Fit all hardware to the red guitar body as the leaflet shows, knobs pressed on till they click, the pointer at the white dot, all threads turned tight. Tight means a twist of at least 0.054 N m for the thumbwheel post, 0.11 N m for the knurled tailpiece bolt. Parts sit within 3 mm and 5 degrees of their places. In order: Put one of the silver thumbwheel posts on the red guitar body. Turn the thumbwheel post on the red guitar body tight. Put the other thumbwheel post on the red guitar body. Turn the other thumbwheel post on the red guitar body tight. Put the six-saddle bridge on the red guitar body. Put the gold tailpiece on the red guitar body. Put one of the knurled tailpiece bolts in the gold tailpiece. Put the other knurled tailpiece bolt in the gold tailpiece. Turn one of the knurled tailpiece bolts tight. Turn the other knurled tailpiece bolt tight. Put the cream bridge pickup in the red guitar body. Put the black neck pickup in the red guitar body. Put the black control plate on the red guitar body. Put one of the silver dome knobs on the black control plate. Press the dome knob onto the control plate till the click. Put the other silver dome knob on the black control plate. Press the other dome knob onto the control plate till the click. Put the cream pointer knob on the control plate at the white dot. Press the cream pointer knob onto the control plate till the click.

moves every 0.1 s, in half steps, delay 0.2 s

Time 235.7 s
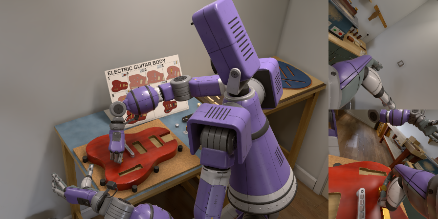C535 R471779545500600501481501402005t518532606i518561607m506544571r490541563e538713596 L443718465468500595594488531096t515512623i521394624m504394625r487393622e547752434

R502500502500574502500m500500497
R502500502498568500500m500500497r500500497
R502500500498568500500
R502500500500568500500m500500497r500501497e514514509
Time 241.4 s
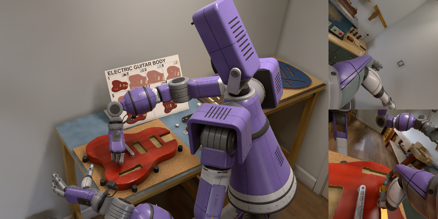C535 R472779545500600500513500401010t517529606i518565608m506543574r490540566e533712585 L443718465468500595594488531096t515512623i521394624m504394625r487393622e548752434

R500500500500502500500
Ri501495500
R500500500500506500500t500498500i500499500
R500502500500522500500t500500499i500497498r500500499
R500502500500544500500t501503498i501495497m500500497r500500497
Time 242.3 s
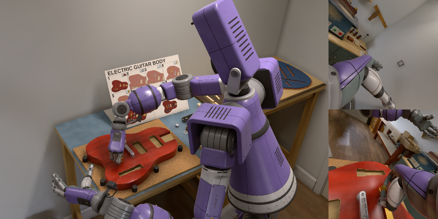C535 R471779545500600501473501404005t517532606i518560608m507543571r490540563e541713600 L443718465468500595594488531096t515512623i521394624m504394625r487393622e548752434

R502500502500568500500m500500497r500500497
R502500502498568500500m500500497r500500497e513498519
R502500500498568500500
R502500500500572500500m500500497r500501497
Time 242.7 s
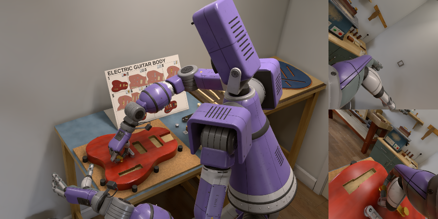C535 R472779546501600501426501433005t517532606i518560608m507544568r490541560e545709607 L443718465468500595594488531096t515512623i521394624m504394625r487393622e548752434

R502500500502584502500
R502500500502596502500
R500500500500602502500m500501498r500501499e486546447
R500500500502602500500
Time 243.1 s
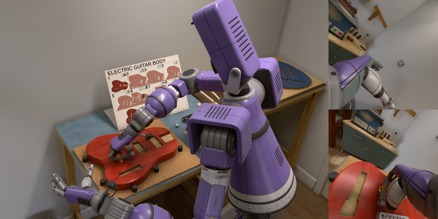C535 R472779546500600500400500495005t517532606i518560608m507544564r490541557e546718603 L443718465468500595594488531096t515512623i521394624m504394625r487393622e548752434

R500500500502604500500
R500500498502602500500e470526411
R500500498502604500500e462508404
R500500498502602498500e456480410
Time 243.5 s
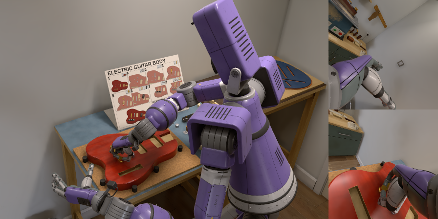C535 R473779546500600499418500558005t517532606i518560608m507545563r490542556e541726587 L443718465468500595594488532096t515512623i521394624m504394625r487393622e547752434

R500500498502584498500e459468424
R500500500502562498500e473474441
R500500500502534498500
hold
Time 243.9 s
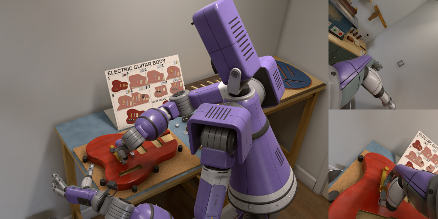C535 R473779545499600500472500596005t516532606i518560608m507545563r490542556e534722572 L443718465468500595594488532096t515512623i521394624m504394625r487393622e547752434

hold
hold
Rt501503498i500497498
R498498502500496498500t500501500i500499500
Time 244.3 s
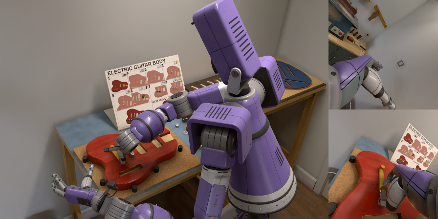C535 R473779545499600501482499598005t516532606i518560608m507545563r490542556e533721570 L443718465468500595594488531096t515512623i521394624m504394625r487393622e548752434

R498500502500478498500t500499500i500501500
R498500504500454498500t500498500i500501500
R498500504500426498500t500497500i500502500e511486573
R498500504500406498500t500497500i500503500
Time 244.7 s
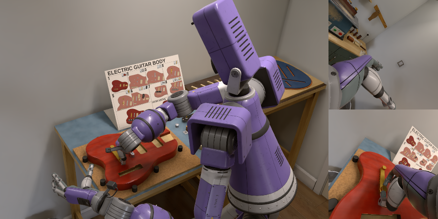C535 R473779545499600500465499594007t516531607i518562609m507545563r490542556e534721575 L443718465468499595594488531096t515512623i521394624m504394625r487393622e548752434

R500500504500398498500t500497500e522472593
R500500502500396498500
R500500502500396498500m500500501e527464579
R498502502500396498500t501501500i500501500m500499504r500499504
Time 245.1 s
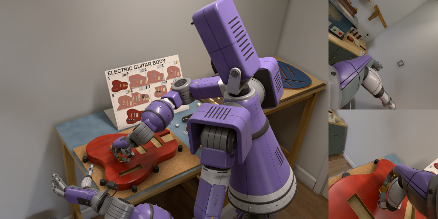C535 R472779546499600501411499545012t516527607i518564608m507545563r490542556e539716594 L443718465468499595594488531096t515512623i521394624m504394625r487393622e548752434

R498502502500392498500m500500506r500499505e518452557
R500500498498398498500m500499507r500499505
R498498500498418498500m500500506r500499505e491438514
R494496502498438500500m500500504r500499504
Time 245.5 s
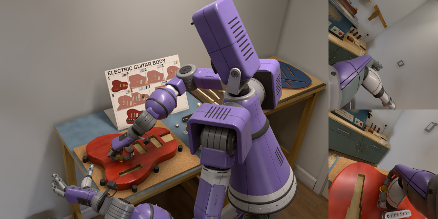C535 R473780545501600501407501462011t517528607i518565608m507544570r490541561e542706606 L443718465468500595594488531096t515512623i521394624m504394625r487393622e547752434

R496498502500448500500i500500499m500500503r500499504
R496500502500450500500
R496498500500448500500
R496498498500446500500m500500501e506550494
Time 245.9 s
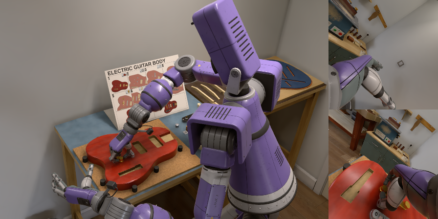C535 R472779546500600501430501429011t517528607i518565608m507543573r490540566e539697605 L443718465468500595594488531096t515512623i521394624m504394625r487393622e548752434

R500500498498446500500e511568486
R500500500500442500500e503564472
R498500500502424500500e482552443
R502504498500412498500
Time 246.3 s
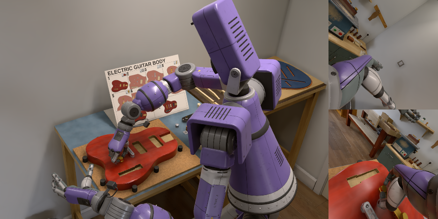C535 R471779545500600501460500408011t517528607i518565607m507543574r490540566e541709601 L443718465468500595594488531096t515512623i521394624m504394625r487393622e547752434

R502498496498428500500
R500498496500454500500
R500502500502478500500
hold
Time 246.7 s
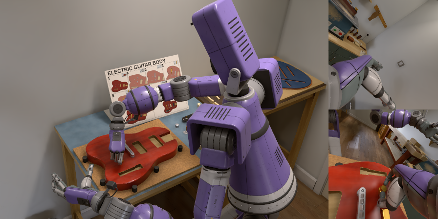C535 R472779544500600499512499401011t517528607i518565607m507543574r490540566e534713587 L443718465468500595594488532096t515512623i521394624m504394625r487393622e547752434

hold
hold
Rt500503500i500498501
R500500500500502500500t500505500i500495501
Ri500495500
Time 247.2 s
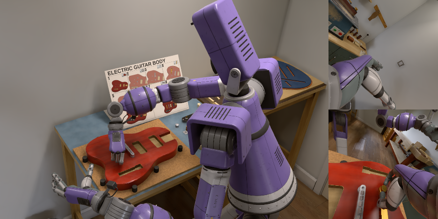C535 R472779545500600500513500401010t517529607i518565608m507543574r490540566e533713586 L443718465468500595594488531096t515512623i521394624m504394625r487393622e547752434

R500500500500506500500t500501500i500494500
R500500500500522500500t500499499i500498499
R500500502500542500500t501502498i501497498m500500499r500501499
R500500504502566500500t501505497i501495497m500500497r500500497e537498570
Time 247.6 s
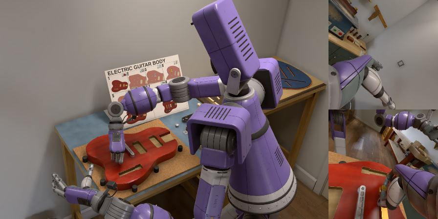C535 R472779545500600500506500400007t517530607i518561609m507543574r490540566e534713588 L443718465468500595594488531096t515512623i521394624m504394625r487393622e547752434

R500500504500584500500t501506497i501495497
R500500504498582502500t501506498i501494498m500500497r500500497
R500500502500576502500m500500497r500500497
R502500502500570500500i501493498m500500497e517486531
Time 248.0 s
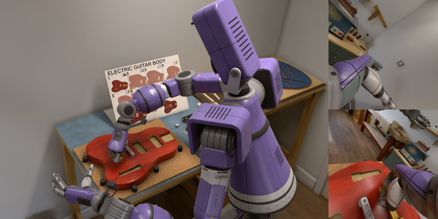C535 R472779545500600501446501416005t517532606i518561608m507544571r490540562e542712602 L443718465468500595594488531096t515512623i521394624m504394625r487393622e547752434

R502500500498570500500m500500497r500500497e525526517
R502502500498572500500i501493497m500500497e534562501
R502500502500580502500m500500497r500501497
R502500502502588502500
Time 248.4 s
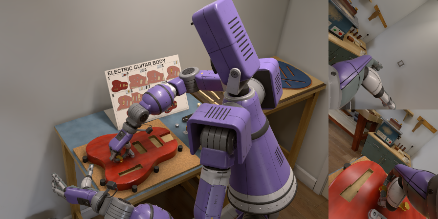C535 R472779545501600500414501449005t517532606i518560608m507544567r490540559e548716606 L443718465468500595594488531096t515512623i521394624m504394625r487393622e547752434

R502500500502598500500m500500497r500501498
R502500500500596500500e486540443
R500500500500586502500
R500500500502564500500t501506497m500501499r500501499e480516451
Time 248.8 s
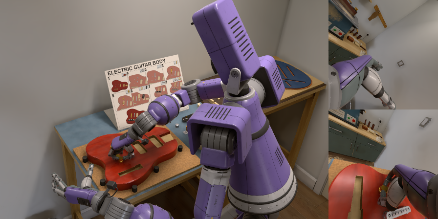C535 R472779546500600500401500516005t517532607i518560608m507544564r490541557e548726598 L443718465468500595594488531096t515512623i521394624m504394625r487393622e547752434

R500500500502540500500
R500500500502516500500
hold
hold
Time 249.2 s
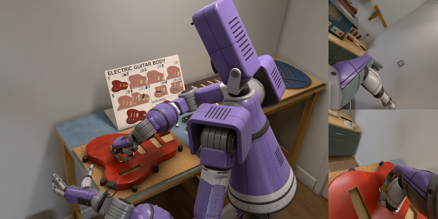C535 R473779546499600500411499546005t517532607i518560608m507545563r490542556e546729592 L443718465468500595594488531096t515512623i521394624m504394625r487393622e547752434

R498500500500502498500t502508496i501492496
R498500500500504498500t503515492i503486491m500500501r500500501
R500500500500516498500t503521488i504481487
R500500500500528500500r500501500
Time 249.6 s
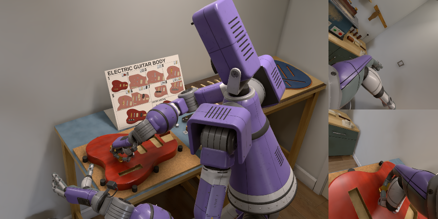C535 R473779546500600500412500547005t517532607i518560608m507545563r490542556e545729591 L443718465468500595594488531096t515512623i521394624m504394625r487393622e547752434

R500500500500534500500t504522487i505480487m500500499
R500500500500534500500
R500500500500534498500
R500500500500534498500e485496469
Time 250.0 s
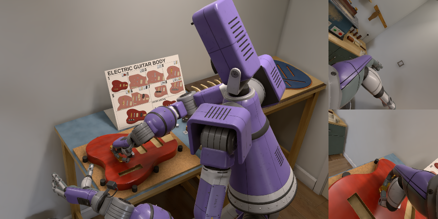C535 R473779546499600500425500566005t516532607i518560608m507545563r490543556e544731585 L443718465468500595594488531096t515512623i521394624m504394625r487393622e547752434

R500500500500534500500e481488473
R500500500502534500500e479484475
R502500500500534498500e479482475
R502500500500534498500e479480475
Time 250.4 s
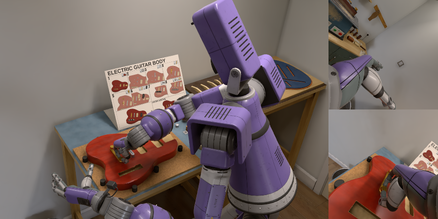C535 R473779545500600501447499584005t515532607i518560608m507545563r490543556e540729579 L443718465468500595594488532096t515512623i521394624m504394625r487393622e547752434

R502500500500536500500e481480473
R502500500500536500500e481480473
R502500500500534500500e483480473
R502500500500532500500e485482475
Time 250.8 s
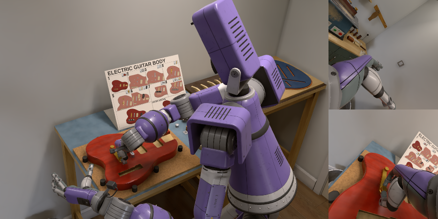C535 R473779545500600500467499595005t514532607i518560608m507545563r490543556e536725573 L443718465468500595594488532096t515512623i521394624m504394625r487393622e547752434

R500500500500520498500
Rt508522486
hold
hold
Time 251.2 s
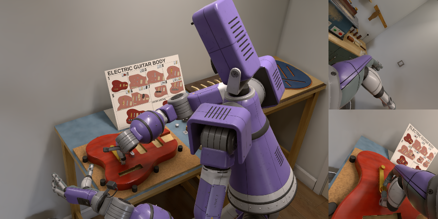C535 R473779545500600501482499598005t514533607i518560608m507545563r490543556e534722569 L443718465468500595594488531096t515512623i521394624m504394625r487393622e548752434

hold
Rt504512494i502489494
Rt499500500i500499500
Rt500499500i500501500
Rt500498500i500502500
Rt501497500i500502500
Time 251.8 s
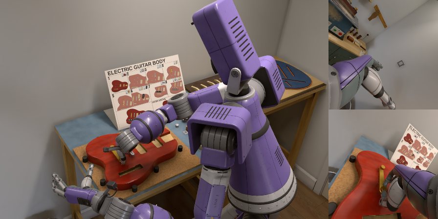C535 R473779545500600501482499598007t513531607i518561609m507545563r490543556e534723569 L443718465468500595594488531096t515512623i521394624m504394625r487393622e548752434

Rt501497500i500503500
R500500500t500496501i499504500
Rt500497500i499504500
Rt500500499
Ri500501500
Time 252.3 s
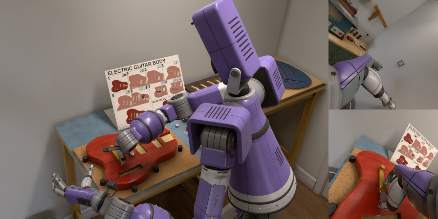C535 R473779545500600501482499598013t514527607i517566608m507545563r490543556e534723569 L443718465468500595594488531096t515512623i521394624m504394625r487393622e547752434

Ri500499500
Rt500501500
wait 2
Re506510498
Re514530491
Rt502500500i500501500m500499505r500498504e523542481
